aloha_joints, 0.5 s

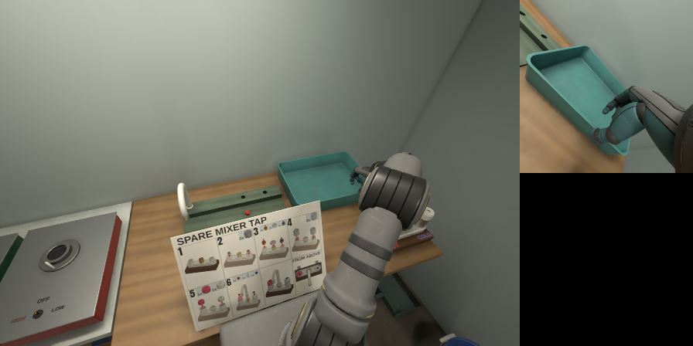R joints 50 40 -6 80 48 46 -82, 446 -378 170, 0 0 -100, 100 -3 0, 19, tips 13 17 105, 13 61 105, 5 36 62. Torso joints 582. Base. Camera 19 133 760, 70 -22 -68, -30 -95 0
[0.866, 0.691, -0.111, 1.403, 0.836, 0.802, -1.436, 0.24, 0.013, 0.017, 0.105, 0.013, 0.061, 0.105, 0.005, 0.036, 0.062, 0.582, 0.000, 0.000, 0.000]

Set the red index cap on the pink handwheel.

[0.711, 0.710, -0.011, 1.425, 0.793, 0.906, -1.645, 0.24, 0.013, 0.017, 0.105, 0.013, 0.061, 0.106, 0.005, 0.037, 0.063, 0.582, 0.000, 0.000, 0.000]
